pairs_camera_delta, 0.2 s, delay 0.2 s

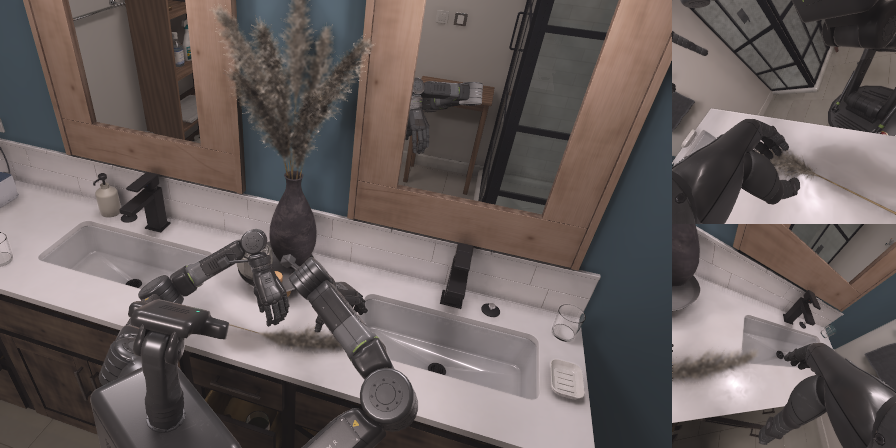R 0 230 1265, -6 81 58, 74 -36 58, 96, tips 15 -12 123, 21 106 124, 4 106 125, -13 107 122, -28 104 102. L -203 266 1479, -6 81 58, -52 -52 68, 43, tips 15 -18 125, 21 -76 125, 4 -76 125, -12 -77 122, -27 -79 109. Camera 1182, 6 -81 -58

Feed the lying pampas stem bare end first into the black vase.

R: position x=+0 y=+0 z=+0 rotation rx=+0.1 ry=+0.0 rz=+0.0 | L: position x=+59 y=+24 z=+10 rotation rx=-1.3 ry=+19.8 rz=+13.7 grip=+1 thumb thumb_x=+0 thumb_y=+1 thumb_z=+0 index index_x=+0 index_y=+0 index_z=+0 middle middle_x=+0 middle_y=+0 middle_z=+0 ring ring_x=+0 ring_y=+0 ring_z=+0 little little_x=+0 little_y=+0 little_z=+0
